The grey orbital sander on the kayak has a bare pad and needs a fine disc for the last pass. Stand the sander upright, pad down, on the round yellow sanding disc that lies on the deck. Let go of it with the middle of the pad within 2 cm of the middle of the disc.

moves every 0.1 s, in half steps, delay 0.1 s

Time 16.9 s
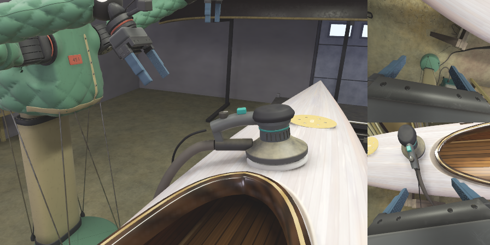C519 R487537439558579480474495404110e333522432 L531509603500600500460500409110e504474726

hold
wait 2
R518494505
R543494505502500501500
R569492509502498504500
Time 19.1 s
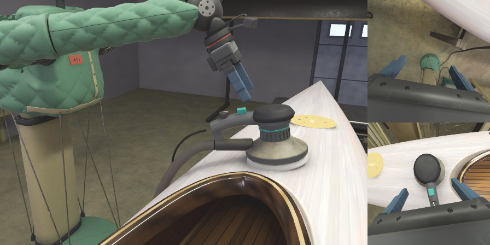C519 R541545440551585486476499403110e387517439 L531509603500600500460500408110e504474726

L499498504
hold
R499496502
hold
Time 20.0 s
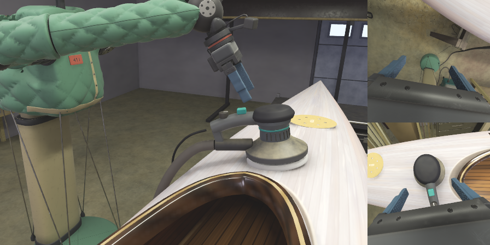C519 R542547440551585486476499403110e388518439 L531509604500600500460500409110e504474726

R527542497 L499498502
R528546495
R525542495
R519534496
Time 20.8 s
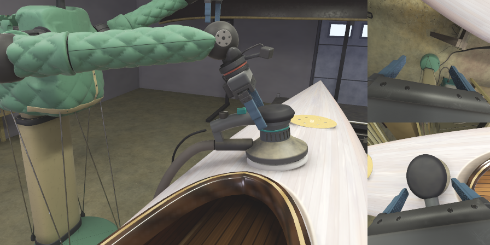C519 R551562438551585486476499403110e396523442 L531509603500600500460500409110e504474726

R501498503498500499460
R501498503498500499460
R499498504500500500490
R499498504500500500490
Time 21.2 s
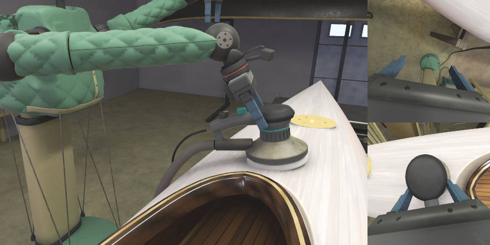C519 R552562437551585485476498403083e396523442 L531509603500600500460500409110e504474726

R499498504500500500490
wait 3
R501482506
R503464507
R503438509
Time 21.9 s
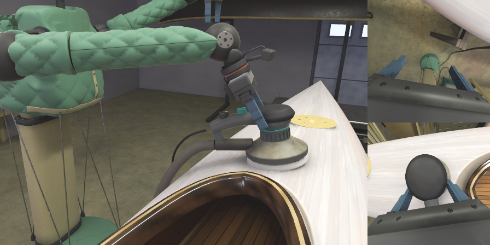C519 R552562437550585486476498403083e396523442 L531509603500600500460500408110e504474726

R504410512
R500378517
R501368520
R505364521
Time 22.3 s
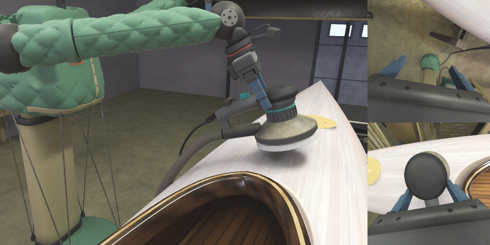C519 R553544439550585486476498403083e398515444 L531509603500600500460500409110e504473727

R510370521
R520378531499498497500
R529382542499496497500e565454543
R540398559497494498500e571458549
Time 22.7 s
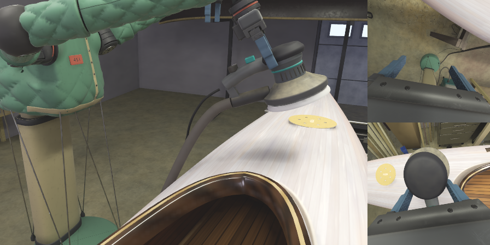C519 R556526444550586486476498403083e403509447 L531509603500600500460500408110e504473727

R547412573497492498500e579466555
R552438587498490499500e584478558 L495496507
R556456592498488499500e584486561
R558476591498488499500e583492562
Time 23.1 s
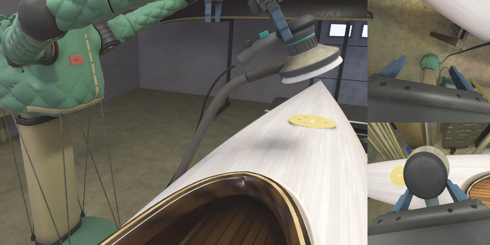C519 R567513458550586489482497402083e414501455 L531509603500600500460500409110e504473727

R558488591498490499500e582498564
R557500590498490499500e584506565
R555510586498490499500e582516564
R552524582498490499500e576522562
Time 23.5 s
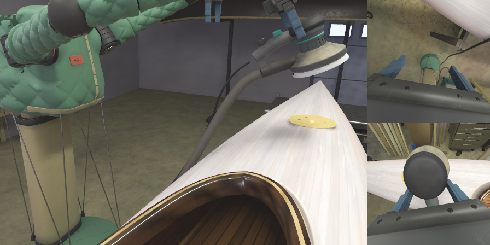C519 R580515477549587492490496401083e428499466 L531509604500600500460500408110e504474727

R549536577498492499500e567526558
R543552571498494499500e565534554
R536560561499496497500e560542546
R531568550499496497500e549544541
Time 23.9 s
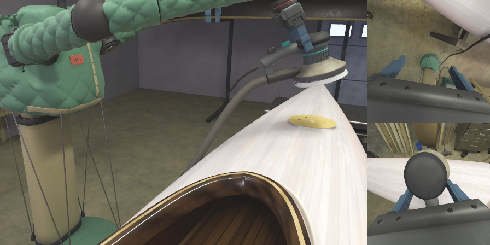C519 R591526493549587494496495400083e439502475 L531509604500600500460500409110e504473727

R526568543e546546539
R519564535499498497500e544548535
R516554533e539542534
R512540525499498497500e533532533
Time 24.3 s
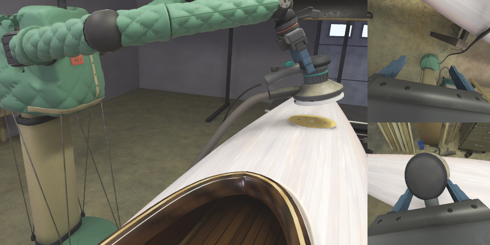C519 R597543502549587495498495400082e445510479 L532509604500600500460500408110e504473727

R510530521e535530534
R504518515e528526529
R501510513e530524528
R497498505e523520523
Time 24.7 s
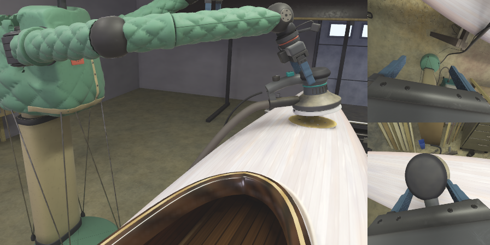C519 R600551506549587495499495400082e448514482 L531509604500600500460500409110e504473727

Re521512522
hold
hold
hold
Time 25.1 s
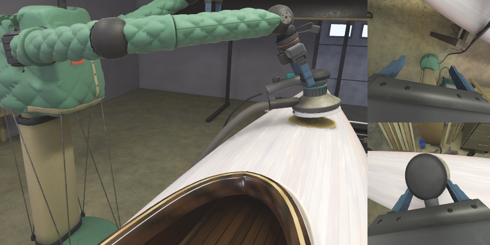C519 R601552506549587495499495400082e448515482 L531509604500600500460500409110e504473727

hold
hold
hold
R496494499500500500500
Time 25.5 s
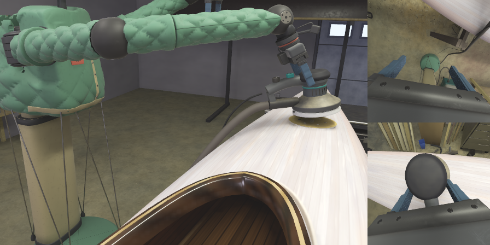C519 R601552506549587495499495400082e448515482 L531509604500600500460500409110e504473727

R497502498
R498512499501500503500
R498516499501500503500
R497514501499500502500
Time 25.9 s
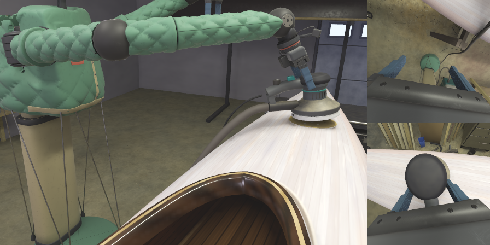C519 R601555506547588495499495400082e449516483 L531509604500600500460500408110e504473727

R496510499
R493504500500500500500
R493502500
R492502502500500500500
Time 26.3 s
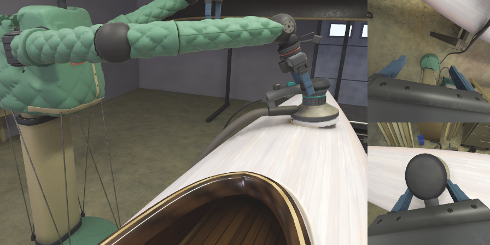C519 R601559506546589494499494400082e450518484 L531509604500600500460500408110e504473727

R492504504
R494504501
hold
hold
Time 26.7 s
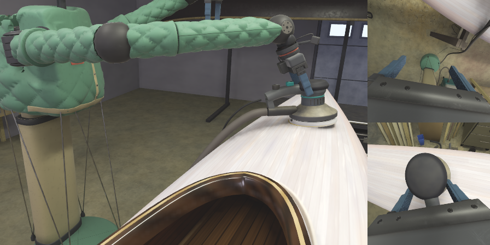C519 R601560507546589494499493400081e450518484 L531509604500600500460500408110e504473726

hold
R493490500499500497500
R493490500499500497490
hold
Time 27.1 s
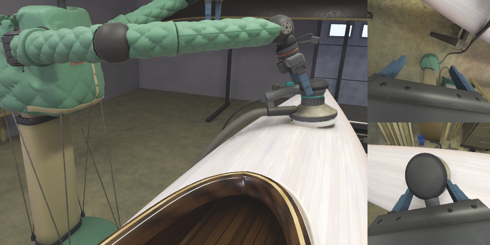C519 R601560507547588494499494400081e449518483 L532509604500600500460500409110e504474726

R494490498500500500500
hold
R492488502499500497500
hold
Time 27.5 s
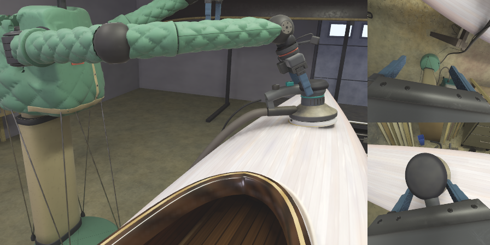C519 R601560507546588494500493400081e450518483 L531509604500600500460500409110e504473726

hold
hold
R492488502
hold
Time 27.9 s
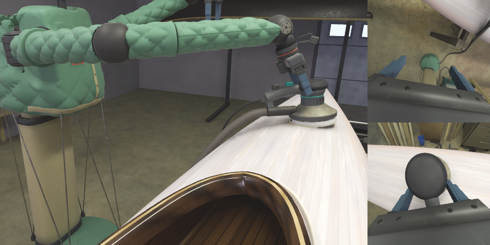C519 R600560507547588494500493400081e449518482 L531509604500600500460500409110e504473727

hold
hold
R497496498500500500529
hold
hold
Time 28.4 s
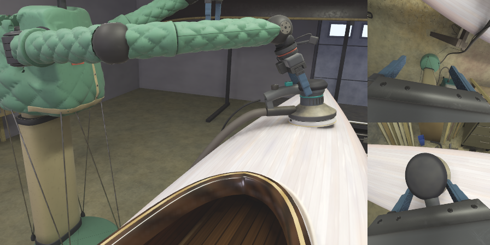C519 R600560507546588494500493400081e449518483 L531509604500600500460500408110e504473727

hold
R497502498
R495494497501500503500
R491480496
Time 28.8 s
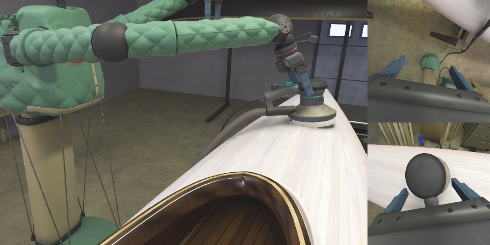C519 R600560507546588494500493400110e449518483 L531509604500600500460500408110e504474726

R480458498502500501500
R467436502
R459416503
R455406505
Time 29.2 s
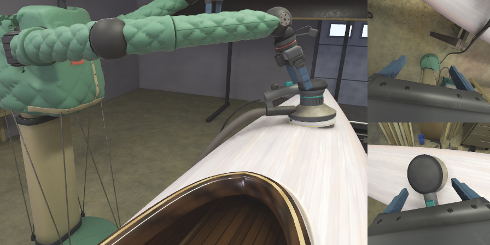C519 R597552507545589495500494400110e447514481 L532509604500600500460500408110e504474726

R456406504
R462408503
R468422504
R472436502
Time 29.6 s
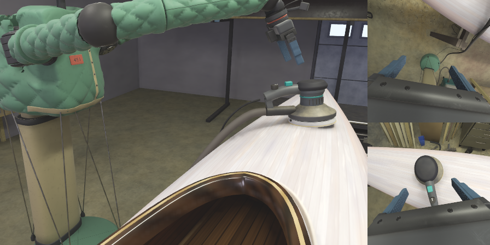C519 R588533508546589495500494400110e442505477 L531509604500600500460500408110e504474726

R477450501
R481460499
R487476501
hold
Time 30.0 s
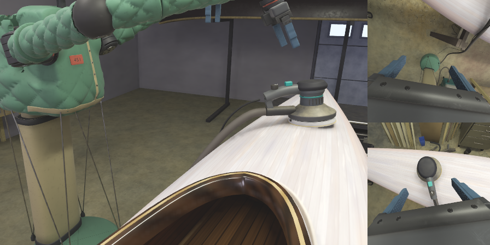C519 R584523509545589494500494400110e439500476 L531509604500600500460500408110e504474726

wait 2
R496496499
hold
R493496495
R492496494
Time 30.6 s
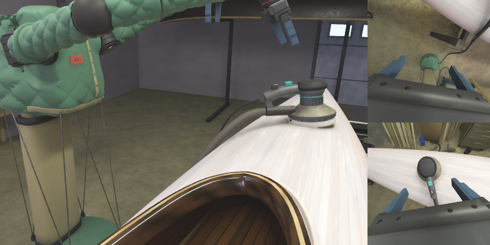C519 R584522509545589495500494400110e439500476 L531509604500600500460500409110e504474726

hold
hold
hold
hold
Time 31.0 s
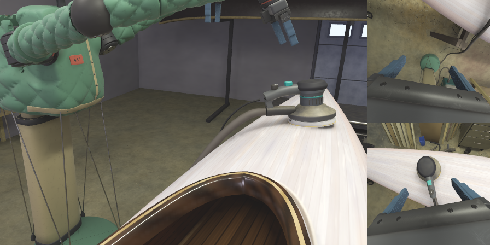C519 R583522508545589495500494400110e439500476 L531509604500600500460500409110e504474726

hold
hold
hold
hold
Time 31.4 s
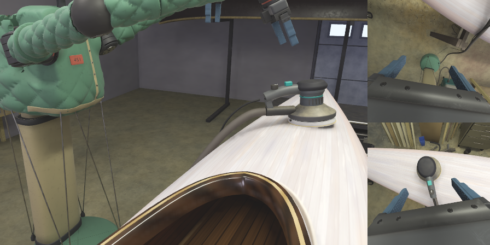C519 R583522508545589495500494400110e439500476 L531509604500600500460500408110e504474726

hold
hold
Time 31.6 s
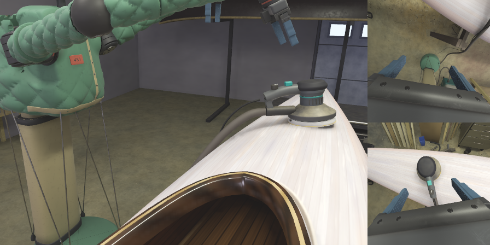C519 R583522508545589495500494400110e439500476 L531509604500600500460500408110e504474726

hold
hold
hold
hold
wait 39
done
